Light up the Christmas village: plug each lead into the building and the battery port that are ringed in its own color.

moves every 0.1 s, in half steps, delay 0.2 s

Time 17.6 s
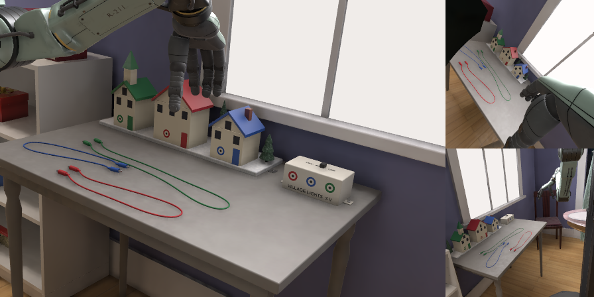C519 R488559479500600500526500596115t519487648i527625649m505626650r484626645e410539468

hold
Rm500498500
Ri497500500m500477498r500488501
Ri495500500m501448482r500451492
Ri493500499m502436455r502430465
Rm502454450r503440438
Rm502480464r504472445
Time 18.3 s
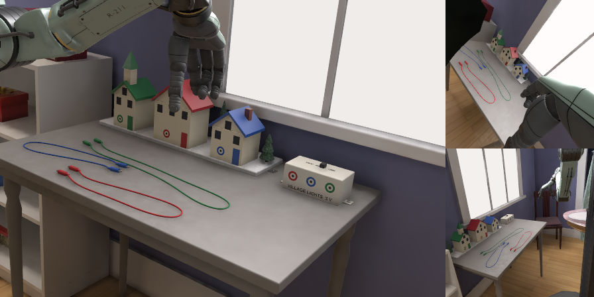C519 R488559479500600500526500596092t519487648i522623649m506573630r483576636e410539468

Rm501495486
Rm500498492r500500491
Rm500500494
B500500497
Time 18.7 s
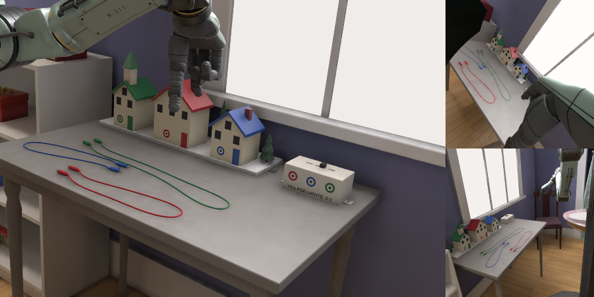C519 R488559479500600500526500596081t520487647i520621650m508553595r487548581e410539468

B500500490
B500500481
B500500471
R499500496 B500500462
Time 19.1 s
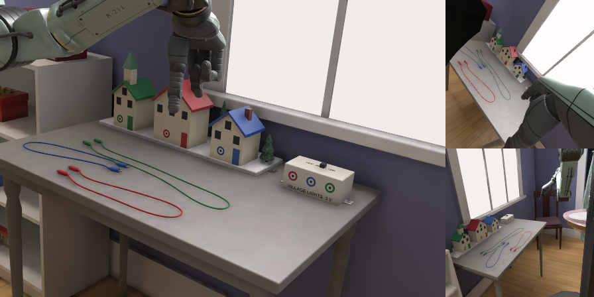C519 R488559475500600500529500596081t520487647i520621650m508553589r487548580e410539466

B500500455
B500500449
B500500443
B500500439
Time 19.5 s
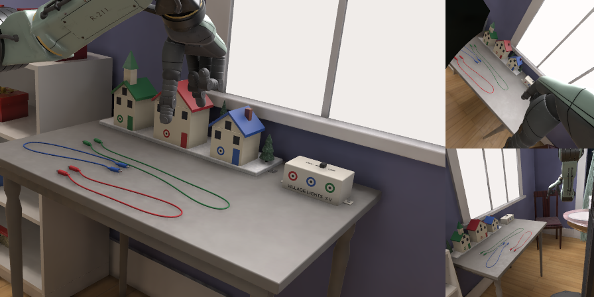C519 R488559455500600500541500591081t520487647i520621650m508553589r487548580e409539457

B500500437
R500500498 B500500436
B500500436
B500500438
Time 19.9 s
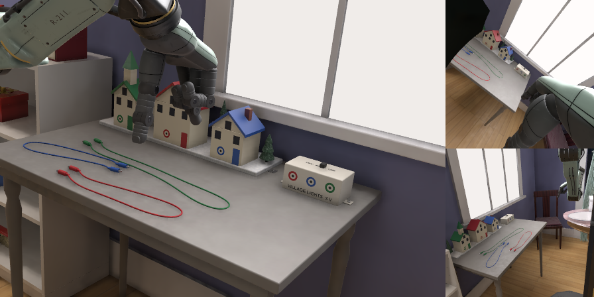C519 R484559430500600500556500583081t520487647i520621650m508553589r487548580e407539447

B500500441
B500500446
R500498502 B500500452
B500500459
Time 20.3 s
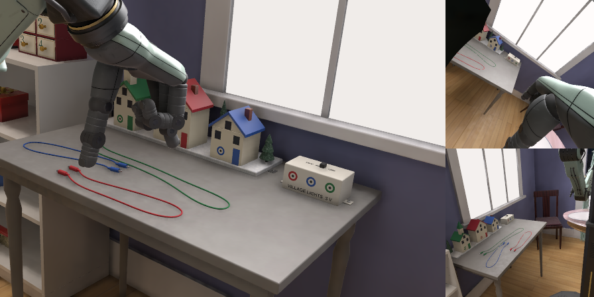C519 R473559401500600500572500570081t520487647i520621650m508553589r487548580e401539431

R500500502 B500500467
R500500502 B500500476
B500500486
R501500504 B501500495
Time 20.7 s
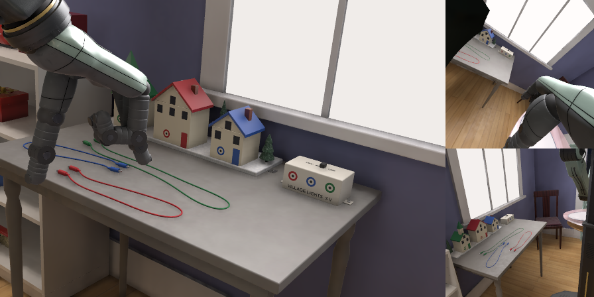C519 R466559387500600500579500562081t520487647i520621650m508553589r487548580e397539425

B509500500
B523500501
B536500500
B545500500
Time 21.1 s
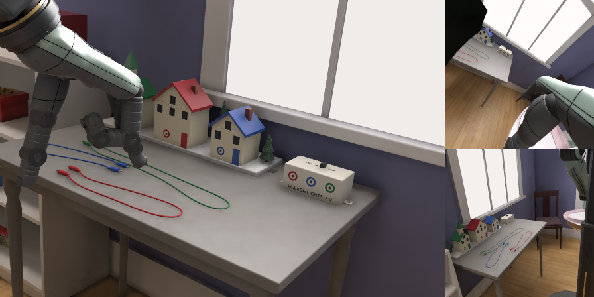C519 R468559389500600500579499561081t520487647i520621650m508553589r487548580e400539428

B548500500
R502500502 B544500500
B535500500
B522500500
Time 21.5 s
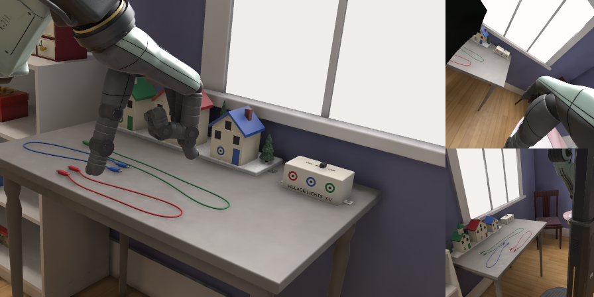C519 R483559401500600500579500561081t520487647i520621650m508553589r487548580e412539437

hold
hold
B500500500
R498506498e500506500
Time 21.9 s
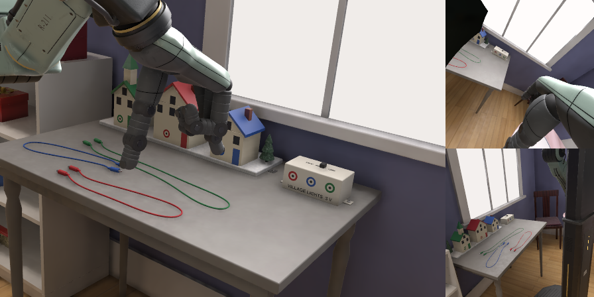C519 R490559405499600500579501561081t520487647i520621650m508553589r487548580e421539443

R505522503e500522500
R505538505e500538500
R500542500e500544500
R496536499e500538500
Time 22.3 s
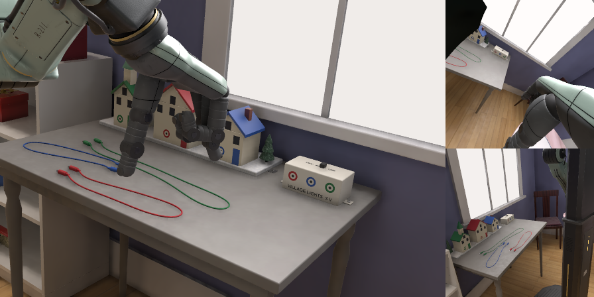C519 R490564405500600500579500561081t520487647i520621650m508553589r487548580e421543443

R498522498e500524500
hold
hold
hold
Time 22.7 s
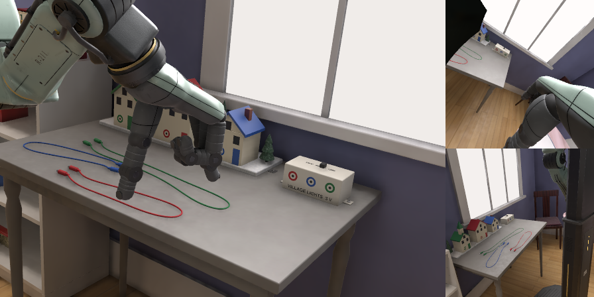C519 R489569405500600500579500561081t520487647i520621650m508553589r487548580e421549443

hold
R513506522503504505500t500501500i500499500
R530512545507510513500t500504501i500496500
R542516565510514516500t500508501i500494500
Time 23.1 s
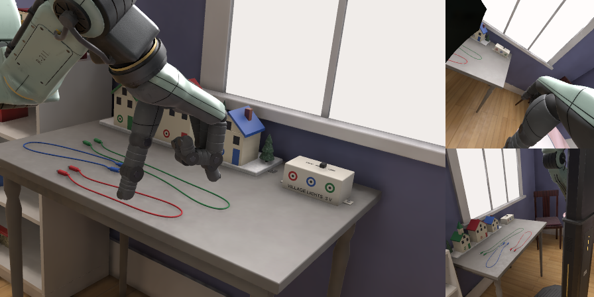C519 R490569407498600501580501560080t520487648i520619650m508553589r487548580e421549444

R549518578510516518500t500510501i500494499
R550520586510518520500t500511500
R549520590510520520500t500510500
R546520595508520521500t500511500i500498499
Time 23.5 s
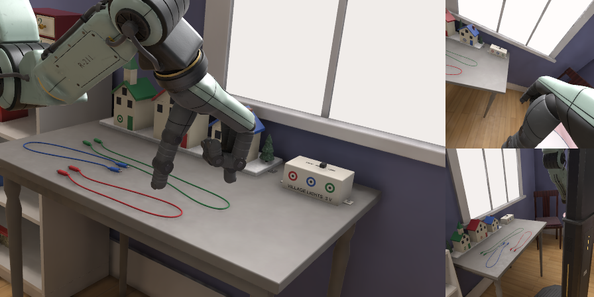C519 R500573423484598510586509550063t520498649i520609651m508553589r487548580e428550452

R543520597506520521500t500510499i500494500
R539520600506520521500t500510494i499490496
R537522601506522521500t501511485i500489490
R533522599504522520500t502510482i501490485
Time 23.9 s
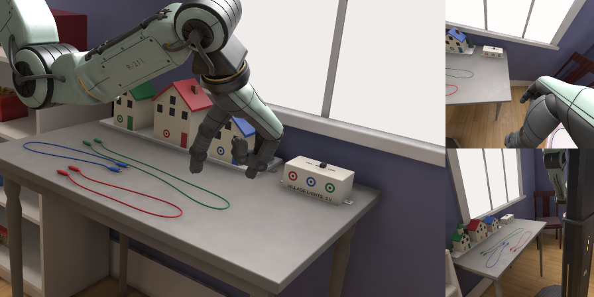C519 R509578445470594518590521537047t520512647i520602650m508553589r487548580e433551462

R529520600504520518500t501506487i502492484
R523520601502520518500t501505493i502492490
R519522602500522518500t501507498i502491496
R518524605500522518500t500510499i501490499
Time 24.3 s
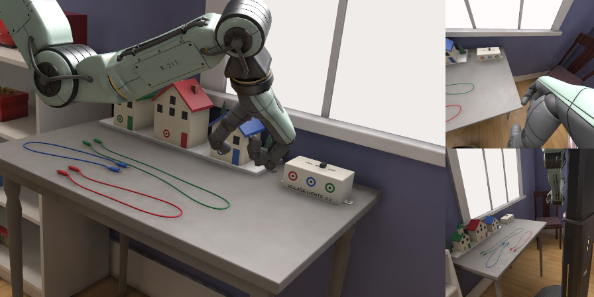C519 R515582467460588526591535523029t522523630i522589631m508553589r487548580e437553472

R513524603500522518500t500509500i500495500
R507524605497524517500i500495500
R503526604497524515500t501500500i500496500
R499526602495522515500t500499500
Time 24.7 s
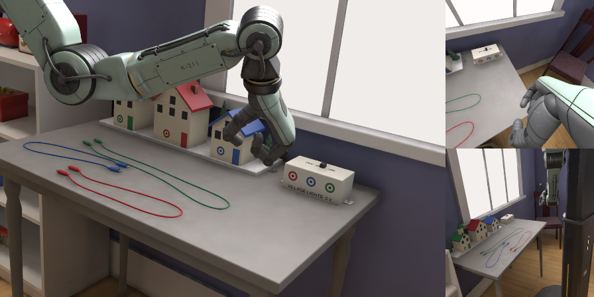C519 R517588491452582533587548507015t522533629i523580631m508553589r487548580e438555483

R495526603495522515500t500501500
R491528604495524515500t500501500i500499500
R487530603493524514500t500502499i500497499m500500499r500500498
R480530602490524512500t500501500i500500499m500499500r500500499
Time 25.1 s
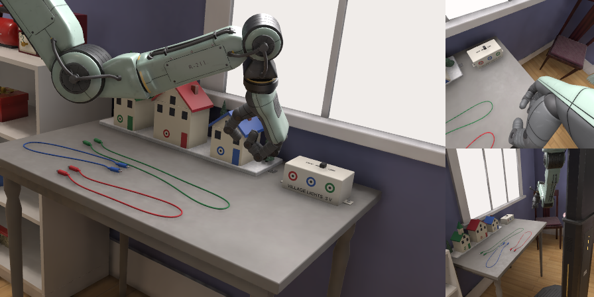C519 R516593514449577538581558490013t522533629i523577631m508553589r487548580e437556494

R474530599490524512500t500502500i500501500m500500501
R469530598490526510500m500500501r500500501
R465532597488526511500
R460534594488526509500
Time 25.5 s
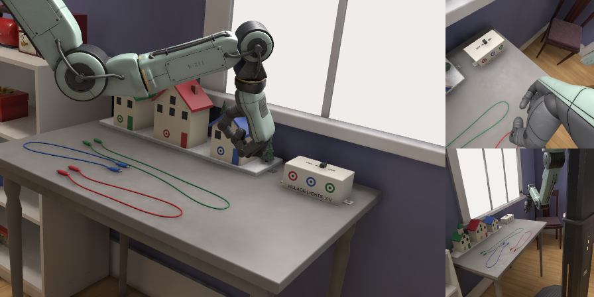C519 R512599533449575541572564473011t522535629i523577630m508552590r487548579e435558502

R456534591487526507500
R449534588485526505500
R442536586483526506500
R437538580482526504500
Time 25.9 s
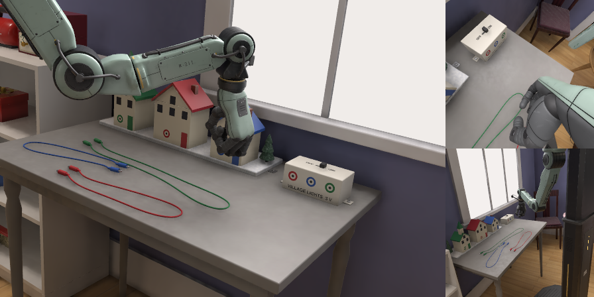C519 R503607554453577543561564453010t522536629i523577630m508553590r487548580e429560512

R432538577484528499500
R427538572483528497500
R422538567481528496500
R418536560480528492500
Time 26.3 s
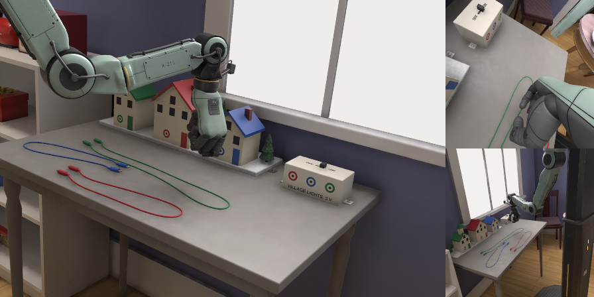C519 R487617573462583541547555431010t522536629i523577630m508553590r487548580e419563522

R416536550481528490500
R417532542483528487500
R416532536483528485500
R416528528484526481500
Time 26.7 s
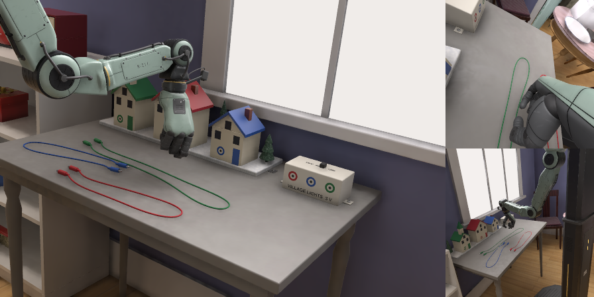C519 R469625585478591534534540415010t522536629i523577630m508553590r487548580e408565527

R419526521485524479500
R421522514487524478500
R424520508489522476500
R427516501490520473500
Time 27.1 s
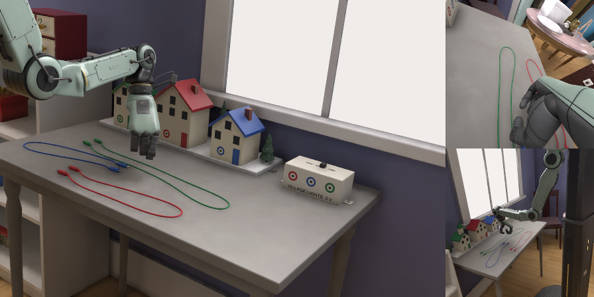C519 R452631589500597525522525406010t522536629i523577630m508553590r487548580e398568529

R430514498492520473500
R434510495496518472500
R440506494498516472500
R453504491499512476500
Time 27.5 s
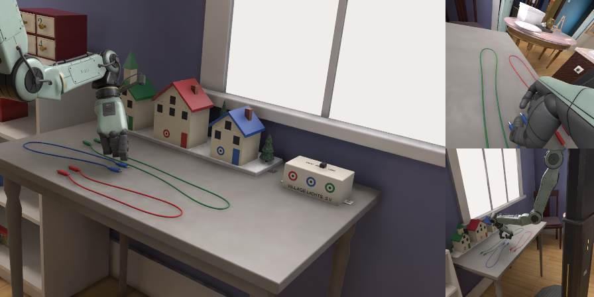C519 R438633589524595518512516402010t522536629i523577630m508553590r487548580e389569527

R470502494501508484500
R485502497500506492500
hold
R498500500
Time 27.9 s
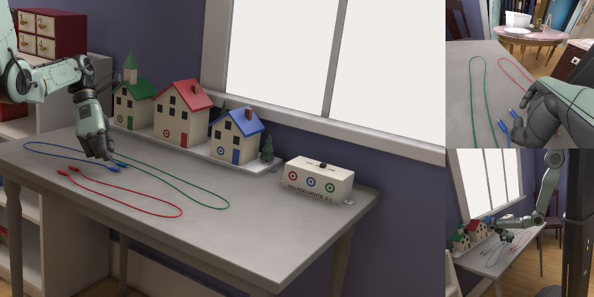C519 R431634587538591516508514401010t522536629i523577630m508553590r487548580e385570525

hold
R500500500
hold
R502502500
R509516494498500502500
R514532491495500503500
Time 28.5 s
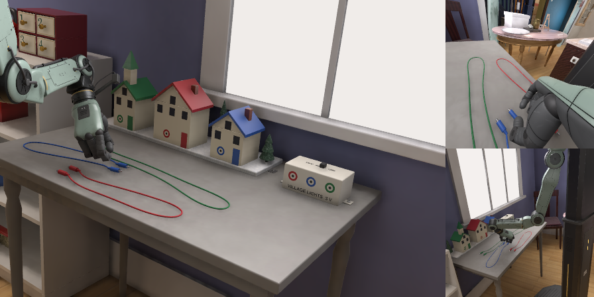C519 R431634587539591515507514401010t522536629i523577630m508553590r487548580e385570525

R514540491
R511540494496500501500
R505534497
R502524500
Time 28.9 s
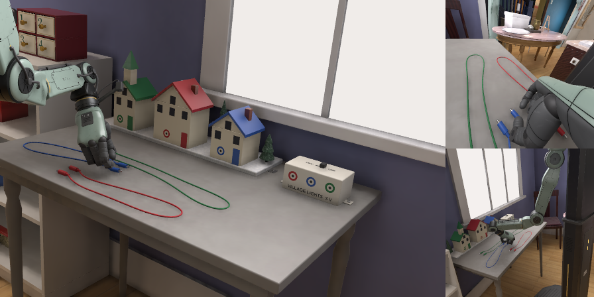C519 R433641585537592513506511401010t522536629i523577630m508553590r487548580e386569527

hold
R500506500
hold
Ri499501502
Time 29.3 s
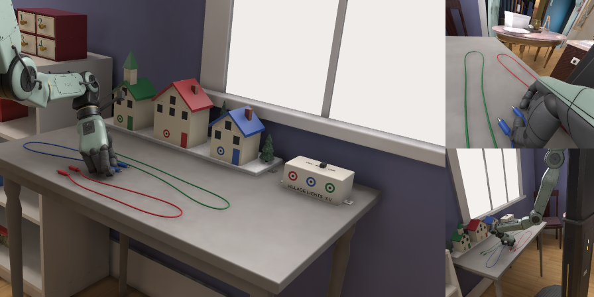C519 R434645585537592512506510401010t522536629i524576629m508553590r487548580e387569528

hold
Rt500502500i500499502
Rt500505500i500497501
Ri500497501
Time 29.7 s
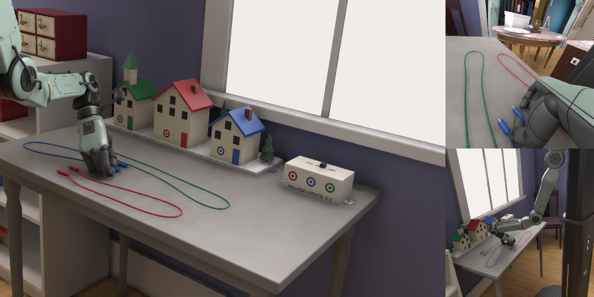C519 R434645585537592512507510401010t522536629i524576629m508553590r487548580e387569528

Ri500496501
Ri500497501
Ri500497501
Rt500502500i500497501
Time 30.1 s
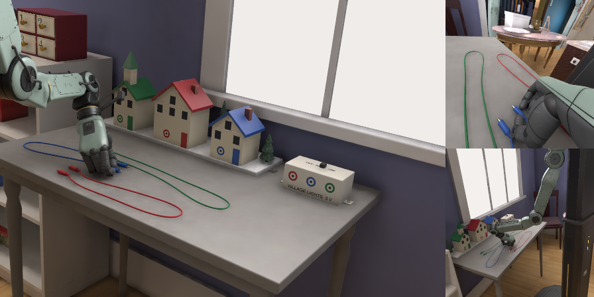C519 R434645585537592512506510401004t522540629i524573629m508553590r487548580e387569528

Rt500499500i500501501
Rt500502498i500499500m500500499r500500499
Rt501505497i501497499m500499496r500500497
Rt501508496i501494498r500500496
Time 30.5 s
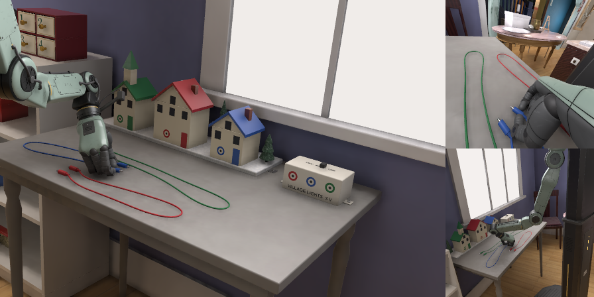C519 R434645585537592512506510401002t522541629i525570629m508553590r487548580e387569528

Rm500500496r500500496
R500498502t501506498i501494498m500500496r500500496
R500488502m500500496r500500497
R500476500m500500496r500500497
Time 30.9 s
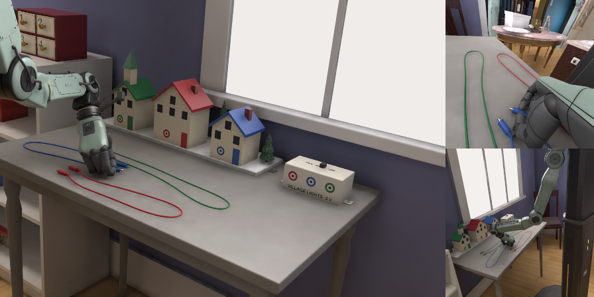C519 R434645585537592512506510401000t522544627i525569629m508552585r487548575e387569528

R500468498t501503500i500497499m500500496r500501497
R500466498t500502500i499498499m500500496r500501497
R500472500i500498499r500501497
R500482502t500503499i500497499m500501498r500501498
